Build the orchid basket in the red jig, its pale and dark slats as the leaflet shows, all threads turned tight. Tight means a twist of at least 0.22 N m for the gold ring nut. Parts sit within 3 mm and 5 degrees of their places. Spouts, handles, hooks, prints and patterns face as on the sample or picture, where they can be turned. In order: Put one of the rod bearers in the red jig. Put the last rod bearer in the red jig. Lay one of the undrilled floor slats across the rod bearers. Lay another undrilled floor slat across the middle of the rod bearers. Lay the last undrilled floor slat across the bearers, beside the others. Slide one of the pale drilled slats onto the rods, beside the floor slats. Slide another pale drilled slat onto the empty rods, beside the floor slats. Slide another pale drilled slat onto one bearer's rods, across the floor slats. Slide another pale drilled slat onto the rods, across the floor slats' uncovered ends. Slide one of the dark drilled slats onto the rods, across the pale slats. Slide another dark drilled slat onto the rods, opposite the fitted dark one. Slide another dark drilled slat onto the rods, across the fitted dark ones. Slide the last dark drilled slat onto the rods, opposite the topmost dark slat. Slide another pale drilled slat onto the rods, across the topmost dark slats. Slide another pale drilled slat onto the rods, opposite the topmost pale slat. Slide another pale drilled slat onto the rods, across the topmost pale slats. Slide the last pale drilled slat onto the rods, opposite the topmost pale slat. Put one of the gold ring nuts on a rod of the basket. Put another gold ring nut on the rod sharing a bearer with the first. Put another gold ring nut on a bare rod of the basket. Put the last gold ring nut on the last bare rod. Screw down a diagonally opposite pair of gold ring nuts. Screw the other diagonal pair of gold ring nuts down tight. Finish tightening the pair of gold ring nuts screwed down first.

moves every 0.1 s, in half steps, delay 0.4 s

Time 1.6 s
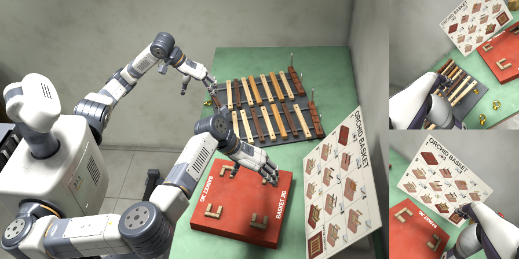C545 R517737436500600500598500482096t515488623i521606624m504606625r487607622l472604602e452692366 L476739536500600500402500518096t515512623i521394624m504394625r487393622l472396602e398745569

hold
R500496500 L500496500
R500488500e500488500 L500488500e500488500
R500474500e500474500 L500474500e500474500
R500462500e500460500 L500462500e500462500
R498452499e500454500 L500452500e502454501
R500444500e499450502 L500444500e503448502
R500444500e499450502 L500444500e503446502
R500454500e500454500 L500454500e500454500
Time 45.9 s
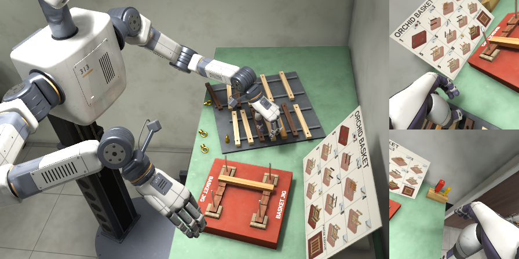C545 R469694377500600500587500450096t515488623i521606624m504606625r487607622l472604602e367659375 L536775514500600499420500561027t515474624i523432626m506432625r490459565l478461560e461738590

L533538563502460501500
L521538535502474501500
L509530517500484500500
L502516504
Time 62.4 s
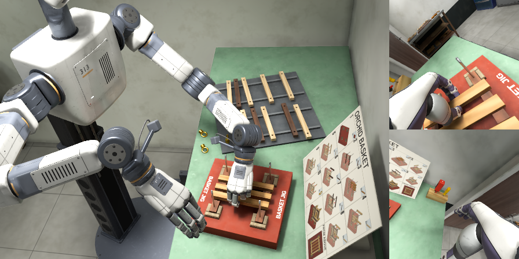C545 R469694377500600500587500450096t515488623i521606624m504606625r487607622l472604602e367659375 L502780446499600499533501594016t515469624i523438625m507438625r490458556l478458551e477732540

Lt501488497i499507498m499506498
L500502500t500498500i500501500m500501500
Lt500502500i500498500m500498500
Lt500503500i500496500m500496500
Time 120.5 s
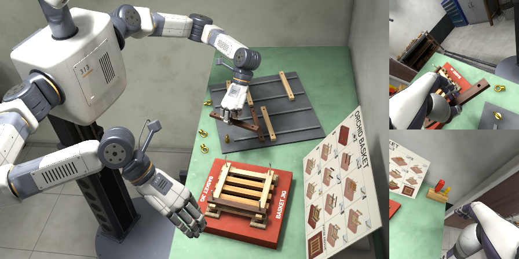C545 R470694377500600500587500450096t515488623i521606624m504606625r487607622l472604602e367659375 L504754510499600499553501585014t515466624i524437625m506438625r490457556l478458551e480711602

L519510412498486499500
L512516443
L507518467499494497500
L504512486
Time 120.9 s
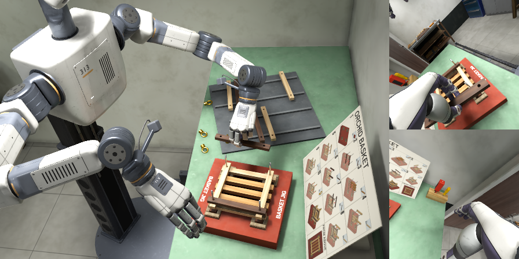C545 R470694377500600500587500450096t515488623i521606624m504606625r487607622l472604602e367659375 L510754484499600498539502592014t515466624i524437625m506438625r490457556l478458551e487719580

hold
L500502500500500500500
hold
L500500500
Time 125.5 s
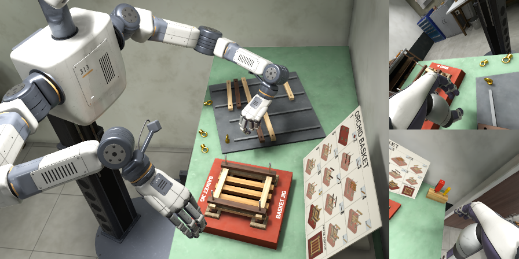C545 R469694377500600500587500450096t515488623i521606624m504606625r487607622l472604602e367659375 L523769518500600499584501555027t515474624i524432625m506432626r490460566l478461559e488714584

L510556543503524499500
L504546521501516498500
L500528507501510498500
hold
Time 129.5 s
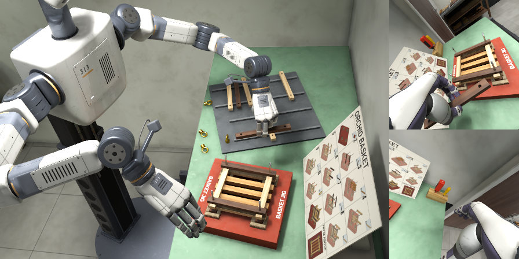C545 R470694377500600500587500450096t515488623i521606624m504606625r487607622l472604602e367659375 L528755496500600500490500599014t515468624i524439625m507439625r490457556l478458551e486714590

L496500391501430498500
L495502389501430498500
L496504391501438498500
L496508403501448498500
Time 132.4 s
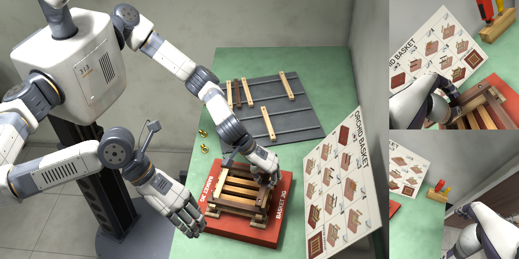C545 R469694377500600500587500450096t515488623i521606624m504606625r487607622l472604602e367659375 L525761445499600499406499535014t515468624i524439625m507439626r490457556l478458551e481726534

L500534500
L500536500
L500532500t501485495i499507497m499508497
L500524500t500495499i500503499m500503499
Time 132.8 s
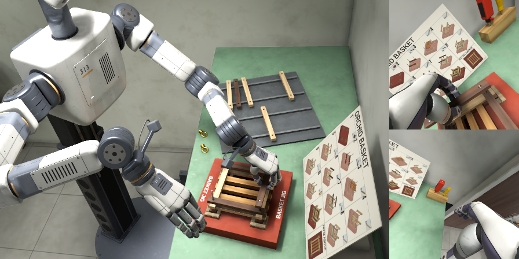C545 R469694377500600500587500450096t515488623i521606624m504606625r487607622l472604602e367659375 L526763445499600499406499535014t515468624i524439625m507439626r490457556l478458551e481727534

L498514499t500501500i500499500m500499500
Lt500503500i500497500m500497500
L500502500t500504500i500495500m500495500
hold
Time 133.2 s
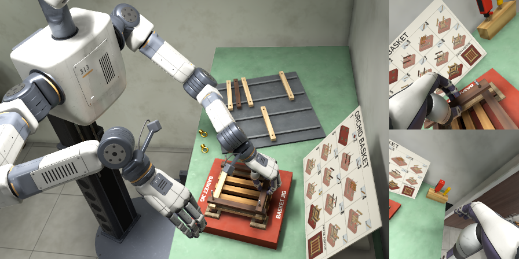C545 R470694377500600500587500450096t515488623i521606624m504606625r487607622l472604602e367659375 L526770445499600499406499535014t515468624i524439625m507439626r490457556l478458551e479728534

Lt500502500m500496500r500501502l500501501
Lm500498500r500504504l501503503
L500490500m499499500r500501505l500501504
L500474500r500501503l500501503
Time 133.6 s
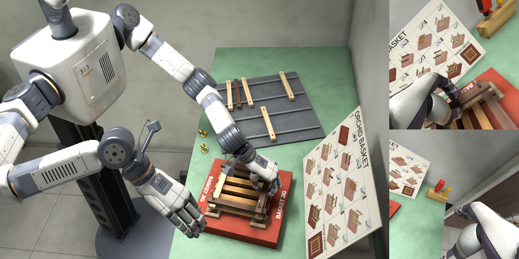C545 R469694377500600500587500450096t515488623i521606624m504606625r487607622l472604602e367659375 L525771445499600499406499535022t515472624i524435625m507435626r490457556l478458551e478729534

L498452511i499500500r500499505l501501506e516486512
L498434531500498500500e521488528
L495430564500496500500i500499500e523494557
L494436603500494500500i500499500r500500502e518504589
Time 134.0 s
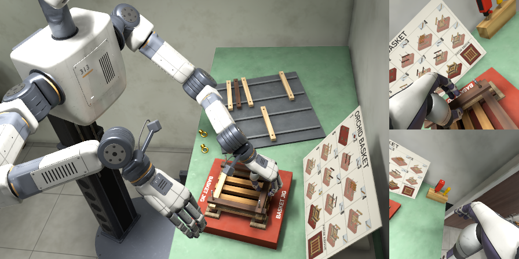C545 R470694377500600500587500450096t515488623i521606624m504606625r487607622l472604602e367659375 L525771445499600499406499535025t515473624i524434625m507432626r490459559l478460553e479729534

L490452633500492500500r500501501e512508615
L487466650500490500500r500501501
L487480654502490501500r500501501
L489488655502490501500
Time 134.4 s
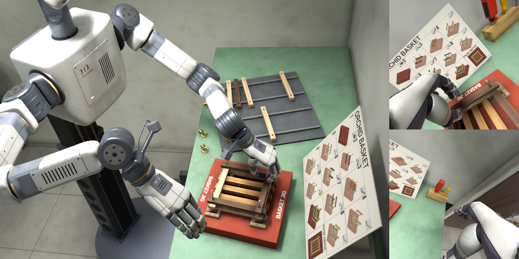C545 R469694376500600500587500450096t515488623i521606624m504606625r487607622l472604602e367659375 L525758453499600499406500533025t515473624i524433625m506432626r490458564l479461559e482727540

L488496652502490501500
L487500654502490501500e468474648
L487502654502490501500e462458649
L489504655502488501500e455440650
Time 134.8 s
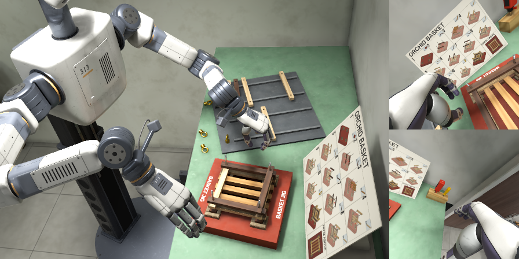C545 R470694377500600500587500450096t515488623i521606624m504606625r487607622l472604602e367659375 L523752481500600498404500527026t515473624i524433625m506432626r490460566l479461559e483729564

L490508654502488501500
L488512652500488500500
L489512639500490500500
L489512619502492501500
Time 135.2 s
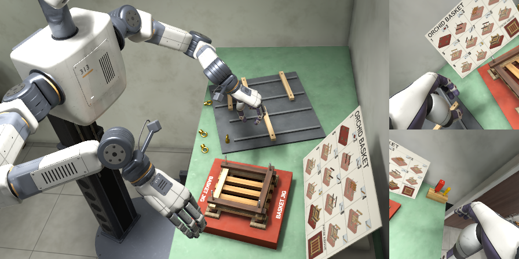C545 R470694377500600500587500450096t515488623i521606624m504606625r487607622l472604602e367659375 L520751511500600499402500521026t515473624i524433625m506432626r490460566l479461559e477725592

L492512602503492499500e486340568
L495516592
L494518587500494500500e531290499
L494522587e526324478
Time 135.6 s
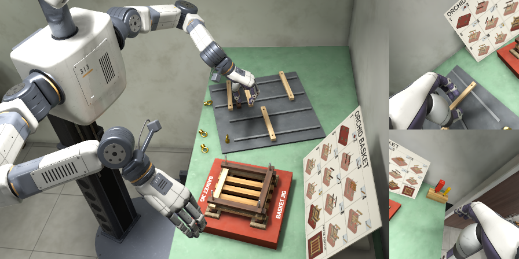C545 R470694377500600500587500450096t515488623i521606624m504606625r487607622l472604602e367659375 L518753537500600499401500514026t515473624i524433625m506432626r490460566l479461559e466706620

L493522595500492500500e509372477
L491534611502492501500e497414485
L489552627502490501500
L490574628500492500500
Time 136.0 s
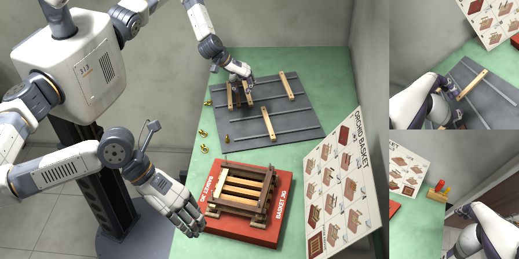C545 R469694377500600500587500450096t515488623i521606624m504606625r487607622l472604602e367659375 L517757557501600499400501509026t515473624i524433625m506432626r490460566l479461559e467671628

L491588611500492500500
L493590577500494500500
L496584546502494501500
L499566522
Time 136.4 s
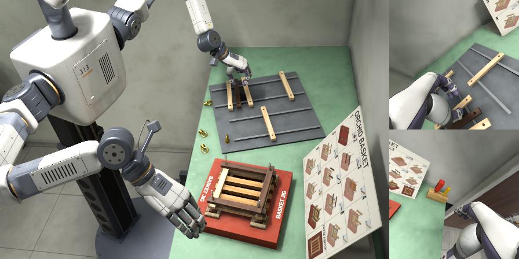C545 R469694377500600500587500450096t515488623i521606624m504606625r487607622l472604602e367659375 L515765579501600500400501504026t515473624i524433625m506432626r490460566l479461559e467651625

L499544509
L499522502
hold
hold
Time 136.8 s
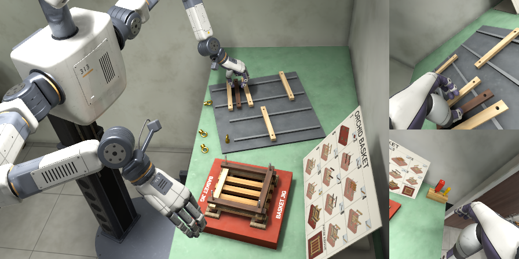C545 R470694377500600500587500450096t515488623i521606624m504606625r487607622l472604602e367659375 L514781593500600500400500500026t515473624i524433625m506432626r490460566l479461559e465661628

hold
hold
hold
L502498501
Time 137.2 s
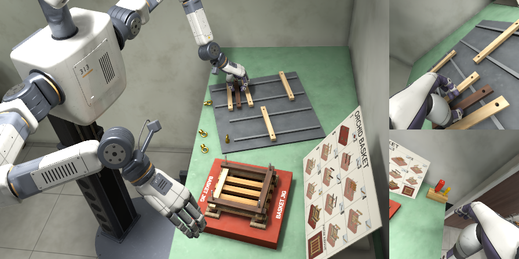C545 R469694377500600500587500450096t515488623i521606624m504606625r487607622l472604602e367659375 L514786594500600500400500500026t515473624i524433625m506432626r490460566l479461559e465667629

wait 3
L500508500
L498518499
L498528499498498499500
L500530500t500495500i500504500m500506499
L500528500
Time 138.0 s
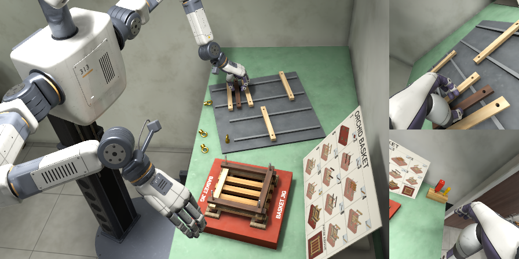C545 R469694377500600500587500450096t515488623i521606624m504606625r487607622l472604602e367659375 L514785594500600500400500500026t515473624i524433625m506432626r490460566l479461559e465667629

L500520500t500495500i500504500m500506500
L500512500t500501500i500504500m500505500
Li500504500m500499500
Li500505500
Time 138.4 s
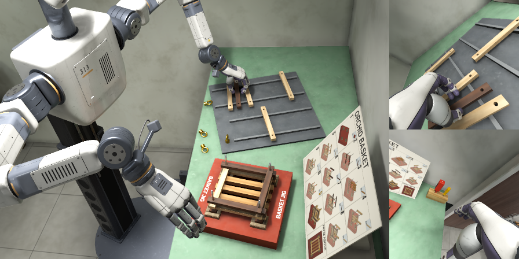C545 R469694377500600500587500450096t515488623i521606624m504606625r487607622l472604602e367659375 L514790594501600499400501499024t515472624i524433625m506434626r490460566l479461559e465671629

Li500503500m500498500
Lt501491498i499502499m500505499r500500499
Lt502482495i499505498m500509497r500500497l500500498
L500492500t503477493i498509497m500511496l501500497
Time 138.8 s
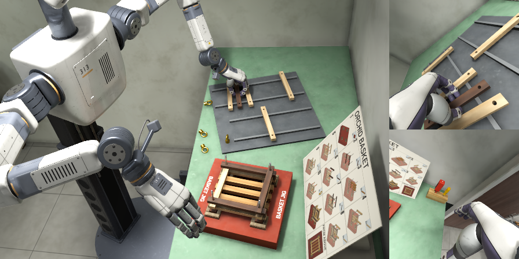C545 R469694377500600500587500450096t515488623i521606624m504606625r487607622l472604602e367659375 L514792593501600500400501499018t515471625i524438625m506439626r490460566l479461559e464674629

L500474500i499509497r500500497
L500450496500502500500t502479493i498510496m499511496r500500497l501499497
L499426486500504500500r500500497
L494406462500506500500r500500497l500500498
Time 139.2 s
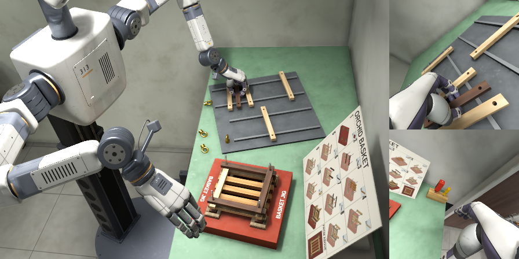C545 R469694377500600500587500450096t515488623i521606624m504606625r487607622l472604602e367659375 L514792593501600500400501499015t515470624i523440625m506440625r490460565l479461559e464674629

L486394432500506500500r500500497l500500498
L481400401500508500500
L480416380500510500500e510472487
L478436367499510502500i499510497r500499498l500499498
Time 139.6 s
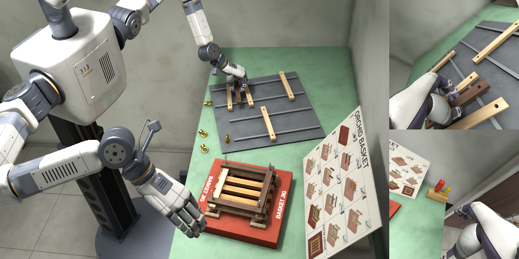C545 R470694377500600500587500450096t515488623i521606624m504606625r487607622l472604602e367659375 L514784593501600500400501500014t515469624i523440625m507440625r490460561l479460555e465666629

L474452360499510502500
L474462358499510502500
L473472362500512500500t501479493r499499499l500499499e486710504
L474480360500512500500e494738466
